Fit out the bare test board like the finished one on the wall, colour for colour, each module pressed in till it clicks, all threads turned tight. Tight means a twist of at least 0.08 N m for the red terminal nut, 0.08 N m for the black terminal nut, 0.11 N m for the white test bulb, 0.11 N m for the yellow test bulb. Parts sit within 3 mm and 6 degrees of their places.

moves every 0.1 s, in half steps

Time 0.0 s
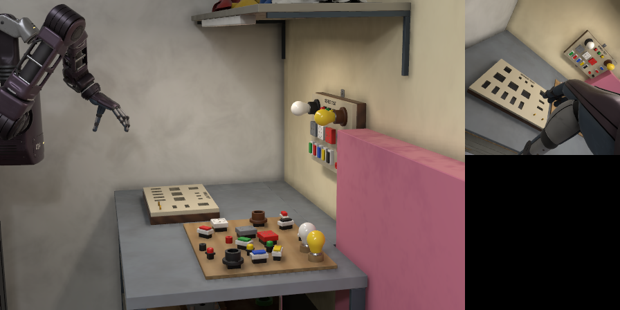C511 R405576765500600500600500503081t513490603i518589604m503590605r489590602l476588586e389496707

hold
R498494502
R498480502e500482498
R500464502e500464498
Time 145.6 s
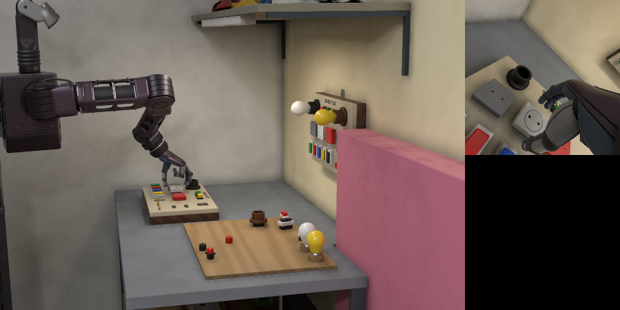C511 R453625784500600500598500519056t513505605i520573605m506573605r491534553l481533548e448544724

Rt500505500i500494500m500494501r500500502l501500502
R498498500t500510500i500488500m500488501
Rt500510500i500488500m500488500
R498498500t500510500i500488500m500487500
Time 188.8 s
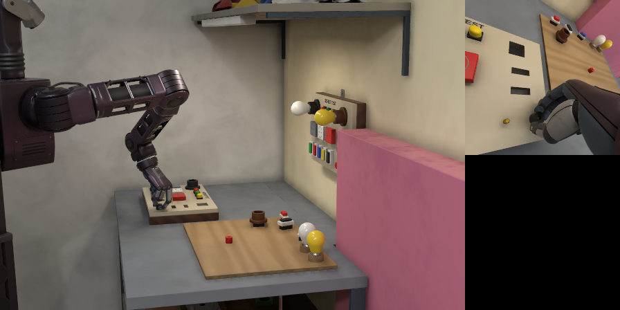C511 R445630734480598510587522456011t514527604i519552605m504550604r492536547l482535542e462541694

R504502499500496500500t502511497i499494498m500496498
R504502501500488500500t500502500i500499500m500499500
R504502501500470500500t500499500i500502500m500502500
R502502502502450500500t500497499i500504500m500505500
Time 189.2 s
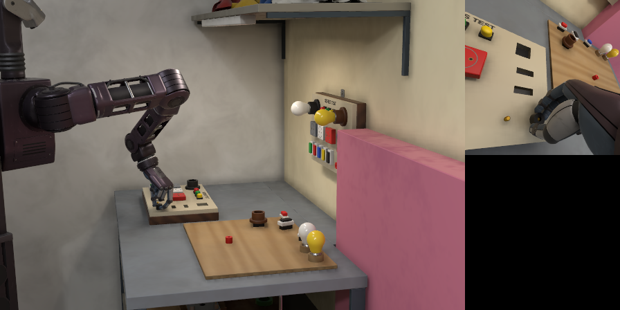C511 R445630734479598507593522469015t513525604i519554605m504551604r492536547l482535542e462540693

R502502502500424500500t500494499i500506500m500507500r500499501l500500501e498484500
R502500502500404500500t500494500m501509501l500499503e508490485
R500500500500394500500t500496501i501503500m501505501r500498505l500498505e521510463
R498502500500392500500r500499503l500499503e531536445
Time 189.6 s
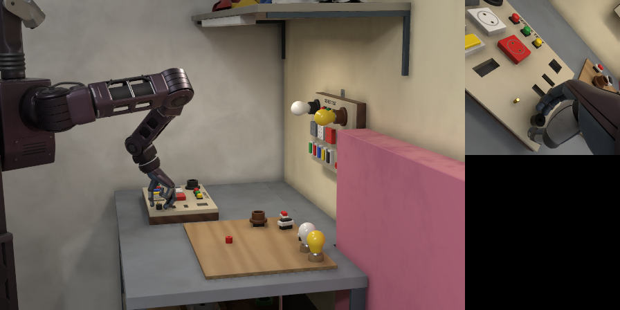C511 R445630735479597492591522534028t513519604i520559605m505559605r492535550l481533546e466540687

R498502500500390500500r500498503e533550433
R500500500500390500500i500501500r500499504l501500501e523538444
R498502500500390500500e514520458
R496502501500390500500l500500501e508506473
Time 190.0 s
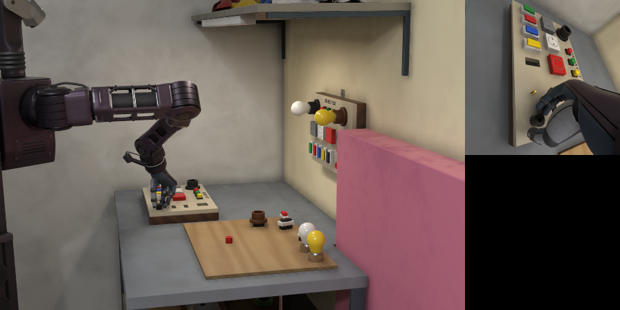C511 R445630735491597479540523589028t513519604i520560605m505559605r492533554l482533547e471547673

R496502499500390500500r500500501l500500501
R498502498500390500500r500500501l500500501e499484504
R498502498502398500500l501500502
R497502496500406500500e493492523
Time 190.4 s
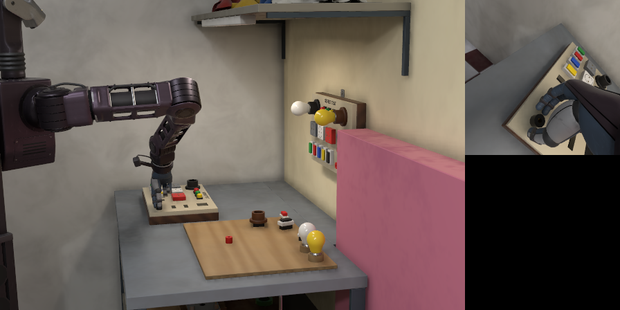C511 R444630735507597479470522593028t513519604i520560605m505559605r492533555l482533549e472545670

R499502496500410500500l500500501e498518512
R497502496500406500500m500502501e499546506
R499502492500402500500
R499502492500396500500
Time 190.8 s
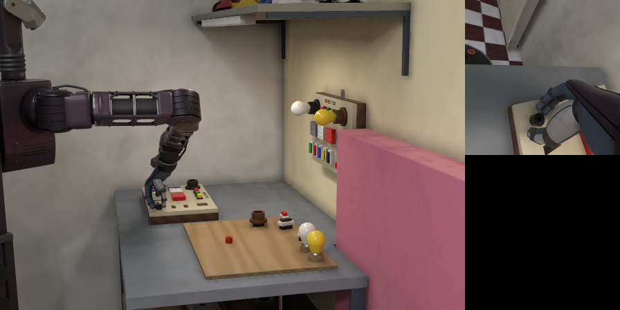C511 R444630735519597488419523554028t513519604i520560605m505560605r492533555l482533550e472551670

R499502494500390500500
R497502494500388500500e481512557
R499502492500390498500
R501502492500390498500e476492564
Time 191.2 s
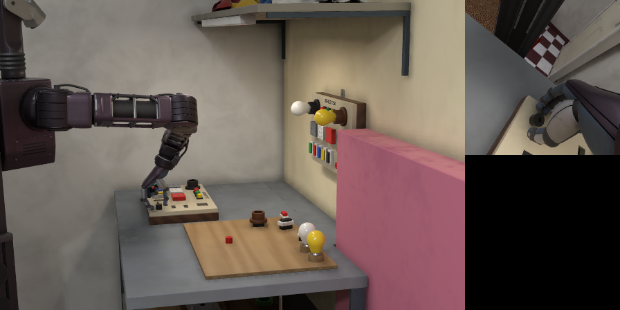C511 R444630734522597505404523481028t513519604i520560605m505560605r492533555l482533550e470555678

R503502494500390498500e473478568
R503502495500390500500e468462575
R503502495500390500500e466454573
R505500493500390498500e466460561
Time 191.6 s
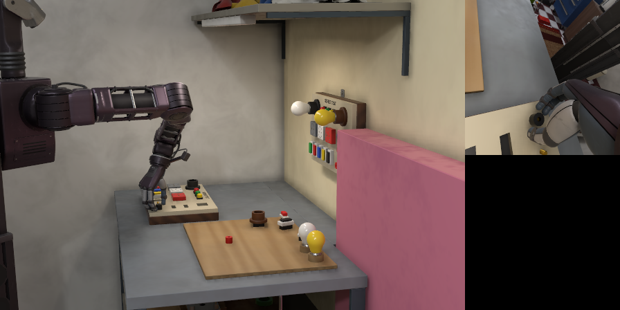C511 R444630734512597519446523419028t513519604i520560605m505560605r492533555l482533550e465549690

R505502493500404498500
R503502495500442500500
R502500498500480500500
hold
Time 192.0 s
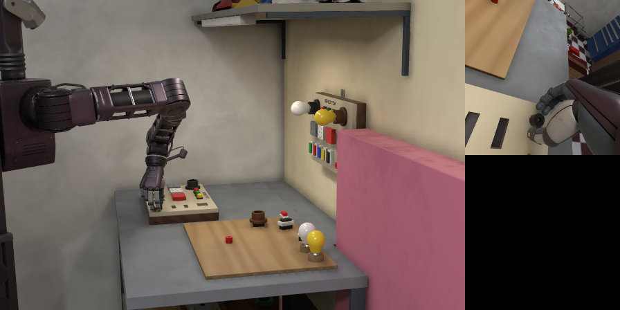C511 R445630734505597522478523405028t513519604i520560605m505560605r492533555l482533550e463546693

R500502498
hold
Rt500502500i500499500m500497500
R499502496500502500500t500512500i500489500m500488500
R499502496500506502500m500488500
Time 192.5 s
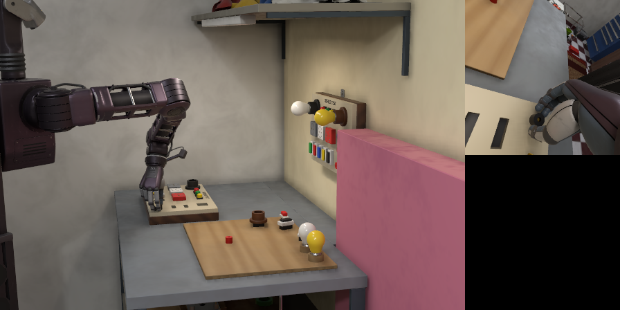C511 R444630734506597522477523405017t513524605i520554605m505553606r492533555l482533550e462546693

R500502498500508502500t500502499i500498500m500498499
R499502496500508500500t500506497i499501499m500500498r500501499
R499502496500522500500t501514495i499497498m500497497r500500498l500500498
R499500496500540500500t502520493i499493497m500493496r500500497l501500498e497496505
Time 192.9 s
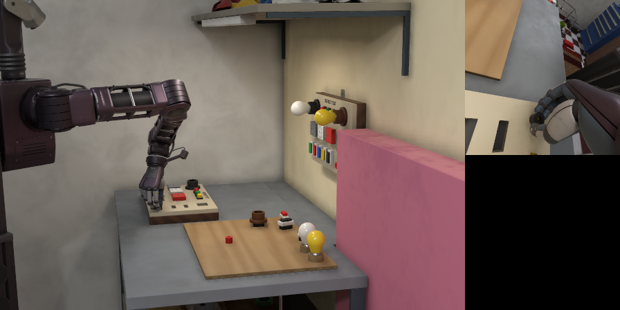C511 R444630734508597521465522409013t512526604i520553605m505551604r492534554l482533549e463547693

R497500496500570500500m500494497
R495500497500598500500t503519493i499492498m499493497r500500498l501500498
R496502499500616500500m499492497r500500498
R498500498500618502500r500500498l500500498
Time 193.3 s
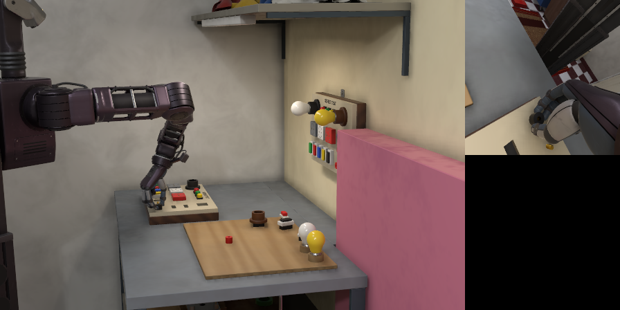C511 R444630735520597511415523452011t511527604i520551604m505549603r492533551l483533546e466548688

R498500498502620500500t505519493i499494498m500494498r500500498l500500498
R498502500500620500500
R500502500500620502500t506520493r500501498l500500498
R500502500500620502500e510482470
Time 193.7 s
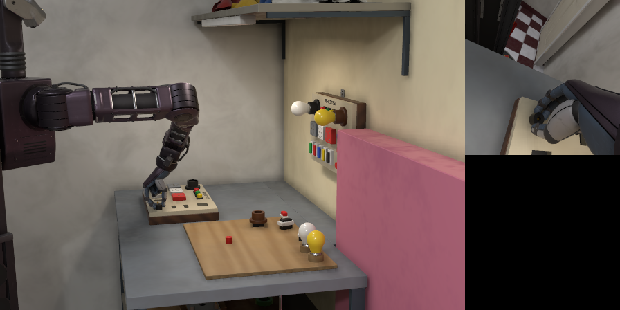C511 R444630735521597493408523531011t511527604i520551604m505550604r492534549l482533544e470548678

R500502500500610500500e507478477
R500502498500598500500
R500502498502588502500r499501499l500501500
R498502498500586502500e500488500
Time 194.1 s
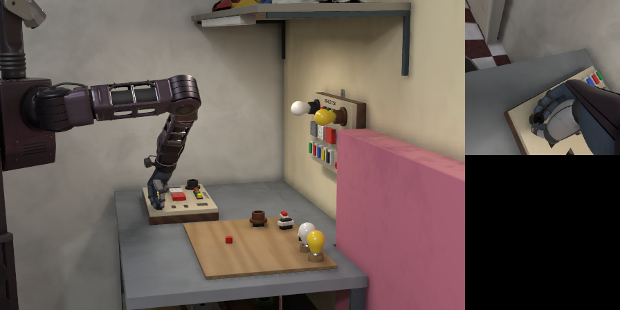C511 R445630735512597481448522583011t511527604i520551604m505550604r492535548l482534544e471543673

R498502498500586502500e507536479
R500502498500590500500t507520492r500501499l500501499
R502500498500602500500
R502502498500612500500e498554500
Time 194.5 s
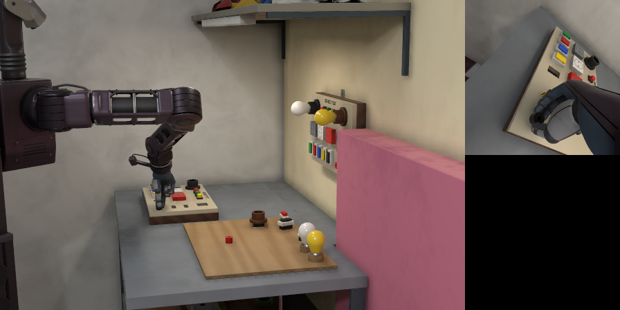C511 R445630735497597477511523597011t511527604i520552604m505550604r492536547l482535543e473550667

R502502498502618500500
R502502498502622500500e488528544
R500502498502620500500t507519493i498492497m500492497e484488573
R500502498500618500500e476456594
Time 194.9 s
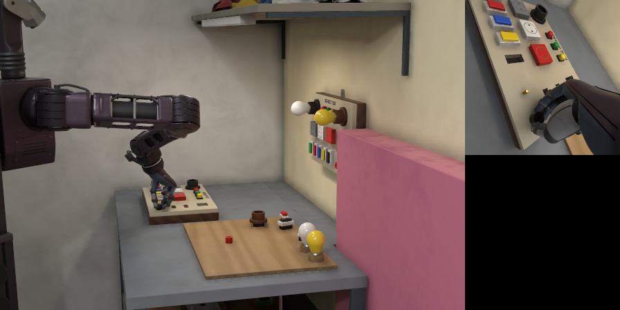C511 R445630734481597487580523555011t512528604i520552604m505550604r492536547l482535543e471556671

R500502498500620502500e466440608
R500502498500620500500
R500502498500620500500
R501502496500608500500
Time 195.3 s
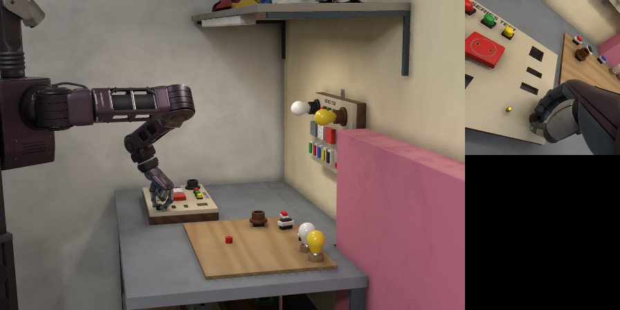C511 R445630734478597506594523477011t513527604i519552604m505550604r492536547l482535543e467550685

R502502498500568500500
R502500500500526500500
hold
hold
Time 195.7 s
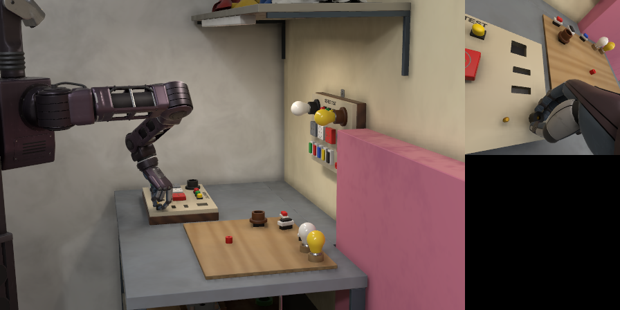C511 R445630734479597509588523458011t514527604i519553604m505550604r492536547l482535543e465548689

R504502501500496500500t503513495i499494498m500495497
R504502501502488500500t501504499i500498500m500499500
R505502503502472500500t500499500i500501500m500502500e480456531
R505500503502450500500t500497500i500503500m500504500
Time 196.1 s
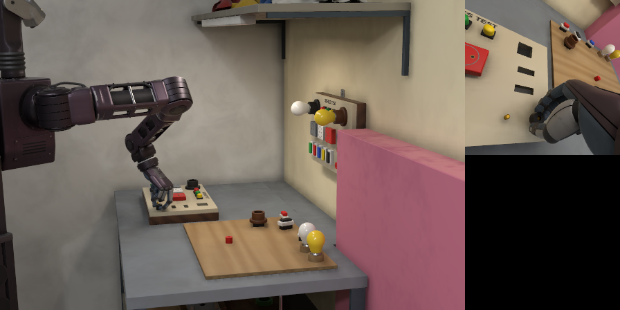C511 R445630734478597507593523471015t513525604i519554605m505551604r492536547l482535543e464545690

R503500504500424500500t500494500i500505500m500507500e490460514
R502502502500404500500t500493500i500507501m500509501r500498502l501498502
R500502502500392500500t499495500i500503501m501507501r500498505l500498504e518508467
R498502500500390500500m501503500r500499504l500499503e527534448
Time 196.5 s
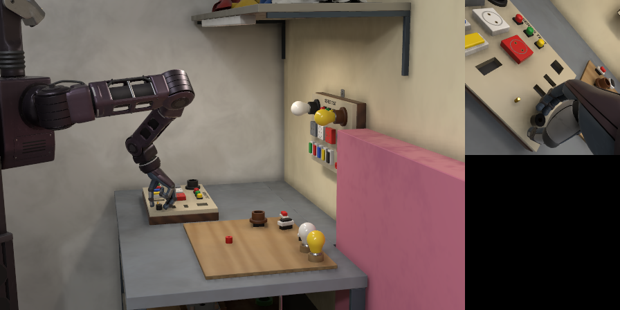C511 R445630735479597491590523537028t513519604i519558605m505560605r492534550l482533545e466541686

R498502500502390500500i501501500m501500500l500500505e530544435
R498502500502390500500i501502500r500500502e519530449
R498502500500392500500e513514462
R496502501500392500500r500500502e507506475
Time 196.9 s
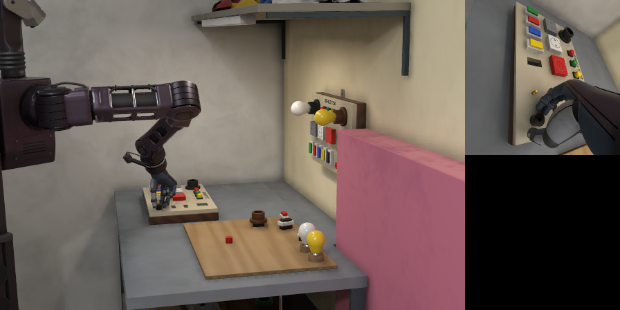C511 R445630735491597479538523590028t513519604i520560605m506560605r492534553l482533549e471547673

R498502498500392500500r500500502
R497502496500392500500e494472517
R497502496500402500500r500500502
R497502496500412500500e490482532
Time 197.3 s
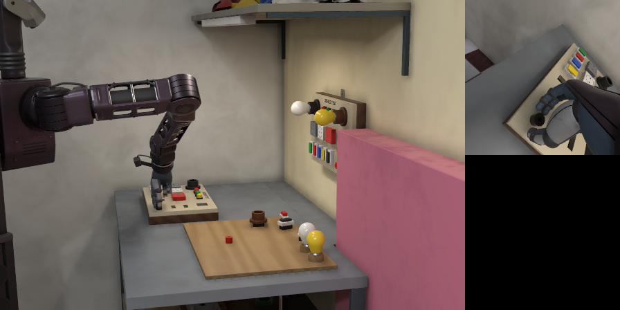C511 R444630735507597479469523592028t513518604i520559605m506559605r492534555l482533550e471543672

R497502496500414500500e498520512
R497502496500406500500e502552502
R499502492500400500500
R499502492500396500500
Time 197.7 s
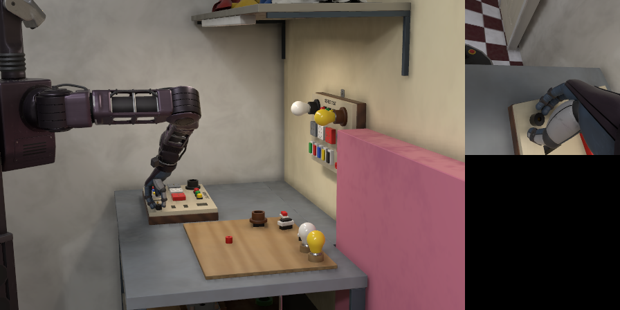C511 R444630735519597488419523553028t513518604i520560605m506559605r492534556l482533550e472550671

R499502494500390500500e486522544
R499502494500388500500
R501504494500388500500e478506562
R501504492500390500500e476496562
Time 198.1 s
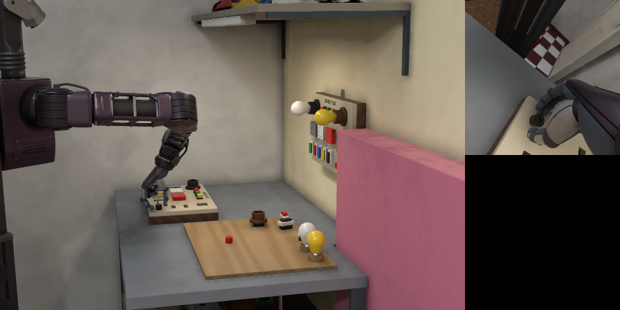C511 R444630735521598505405522480028t513518604i520559605m506559605r492534556l482533550e469554679

R503502492500390498500e474486562
R503502494500390498500e470472565
R505502495500390500500e467462569
R505502495500390500500e464458563
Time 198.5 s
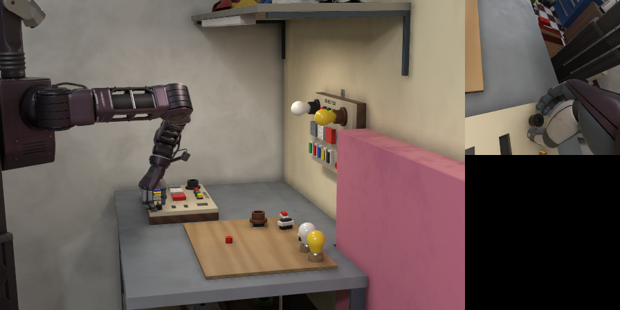C511 R444630734512598519446522419028t513518604i520559605m506559605r492534556l482533550e465549690

R505502495500402500500e469466551
R503502495502436500500
hold
hold
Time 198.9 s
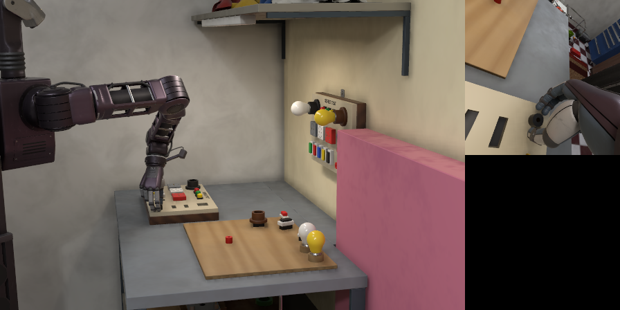C511 R444630734504597522481523405028t513518604i520559605m506559605r492534556l482533550e462545694

hold
R502502500500504498500t500507500i500494500m500493500
R502502500500508498500t500511500i500489500m500488500
R502504498500508500500t500511500i500489500
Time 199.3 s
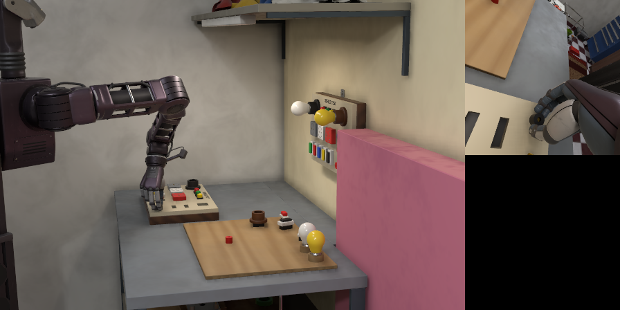C511 R445630734506597522478523405015t513525605i520552605m506552606r492534556l482533550e462545694

R500502498500512500500t500504499i500499499m499499499r500500499
R500502498500528500500t501511496i499498498m499497497r500500498l500500499
R498502498500548500500t502519493i498495497m499494496r500500497l501500498e498504502
R497502496500576500500t502518493i498493497
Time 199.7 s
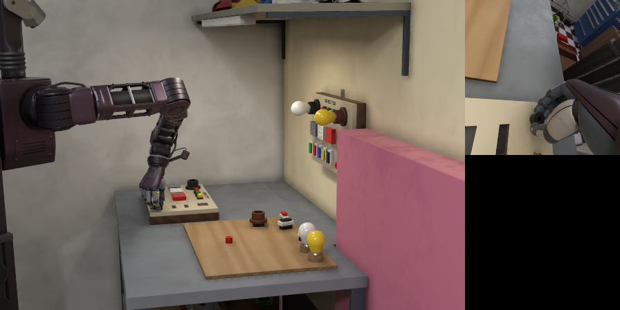C511 R445630735511597520455523414012t512527604i520552605m505551604r492534553l482533548e463546693

R495502497500598500500t502519493i498491497m500492497r500500498l501500498
R496502499502608500500r500500498l500500498
R496502501502610500500r500500498
R498500500502612500500i499492498r500500498l500500498
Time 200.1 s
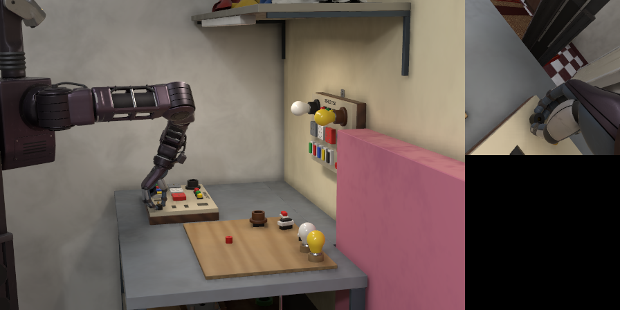C511 R444630735522597507408523470012t512526604i519551604m505550604r492534551l482533546e467548686

R498502500500612502500
R500502502500610502500r500500498l500501498
R500502502502610500500e510488472
R500502500502610498500e510492470
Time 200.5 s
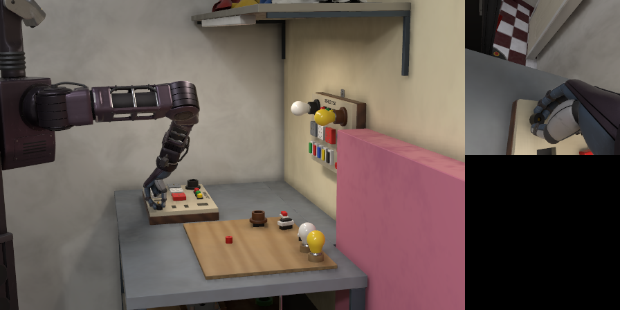C511 R445630735521597489414523545012t511526604i520551605m505551604r492534549l482534544e470547677

R502502500502606500500t504520492r500501499l500501499
R502502500500600502500e501478494
R502502500500596502500e504508487
R502502500500596500500
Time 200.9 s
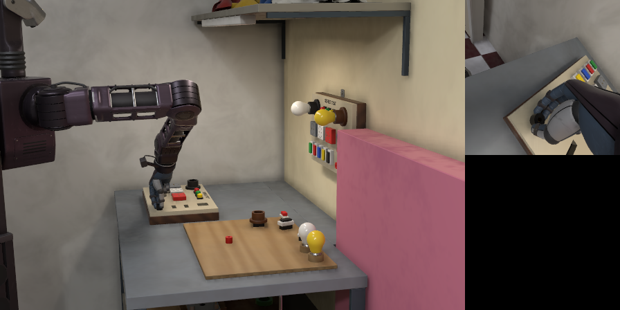C511 R445630735508597478464523590012t511526604i520550605m505551604r492534548l482535543e472546671

R504502499502604498500t506520493r499501499
R504502497502610498500e499552494
R504502497502614500500
R504502497502612500500e492536527
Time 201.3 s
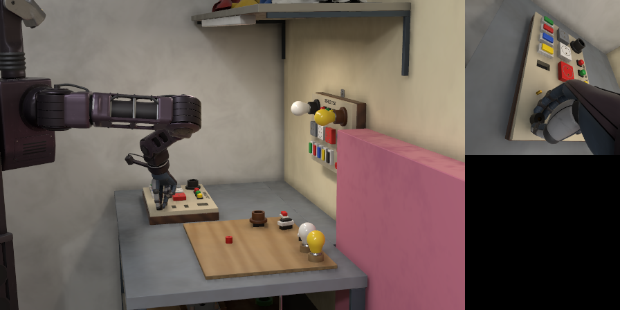C511 R445630735491597479537523590012t512527604i520551605m505551605r491535547l482535543e473555666

R504502497500612500500e487518550
R502502498500612500500e483494569
R501502496500612500500e476464590
R503502494500612500500e469444599
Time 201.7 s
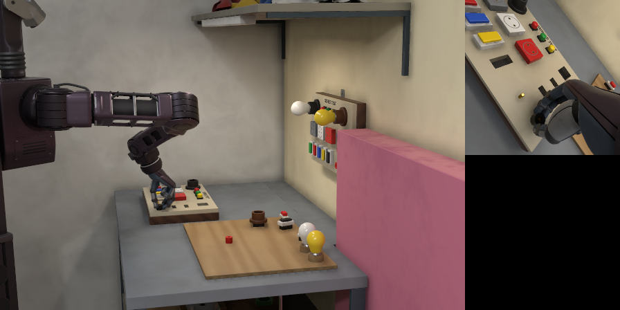C511 R445630735479597492590523537011t507528603i520550605m505552605r491535547l482535543e470554676

R501502494498612498500t510518493m499490496r500501499
R501500494498588498500
R501500496498546500500t514518493
Rt515517494i498492497
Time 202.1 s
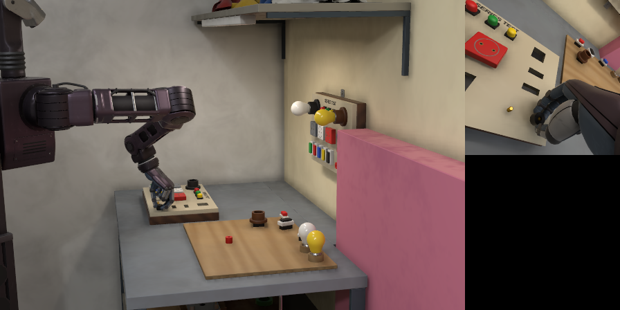C511 R445630735477597503597523489008t506529603i520550605m504551605r491536547l482535543e467551685

hold
hold
Rt508509497i499496498m500496498e489486524
R502502500t499500500i499500500m500501500
